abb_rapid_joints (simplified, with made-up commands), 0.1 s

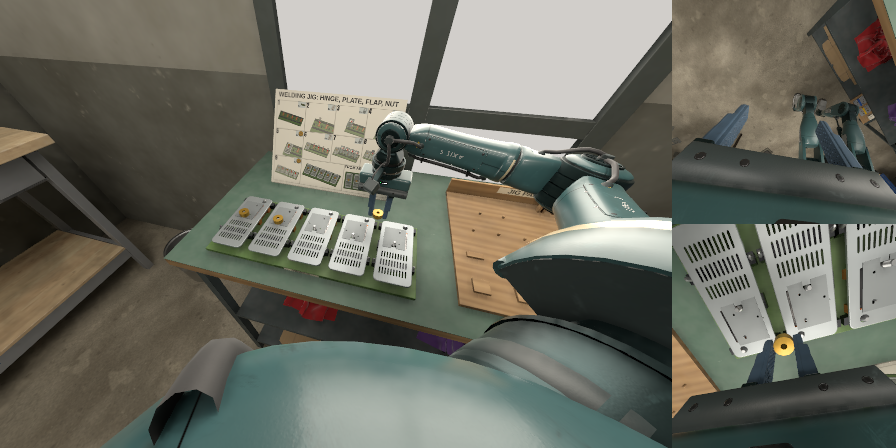R joints 67 63 -66 105 -99 94 -97, 442 -315 88, 1 1 -100, 69 73 2, 26. L joints 138 83 -120 130 -74 100 44, 309 331 209, 0 0 -100, -5 -100 0, 94. Torso joints 372. Base. Head -25 46. Camera 102 -35 481, 63 -30 -72, -43 -90 0
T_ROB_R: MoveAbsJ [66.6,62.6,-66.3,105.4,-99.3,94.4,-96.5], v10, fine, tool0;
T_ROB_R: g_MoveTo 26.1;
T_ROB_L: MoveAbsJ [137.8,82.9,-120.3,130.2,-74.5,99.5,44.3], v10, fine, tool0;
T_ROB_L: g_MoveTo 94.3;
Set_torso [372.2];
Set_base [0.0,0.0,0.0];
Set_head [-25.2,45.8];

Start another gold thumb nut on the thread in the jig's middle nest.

T_ROB_R: MoveAbsJ [69.3,53.1,-68.1,102.5,-100.9,96.5,-113.4], v400, fine, tool0;
T_ROB_R: g_MoveTo 13.5;
